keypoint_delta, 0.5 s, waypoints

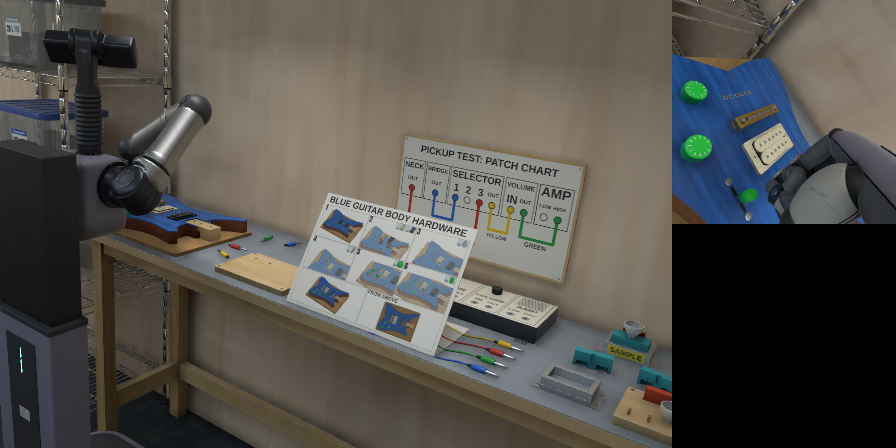R -558 541 1950, 0 100 0, 38 0 92, 0, tips 19 38 69, 14 42 105, 5 37 63, -9 33 56. Base. Camera 655, 2 28 96, 100 -8 0

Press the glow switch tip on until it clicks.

R500511499502501499498501500t498498499i500497499m500500499r500500499 B500500500
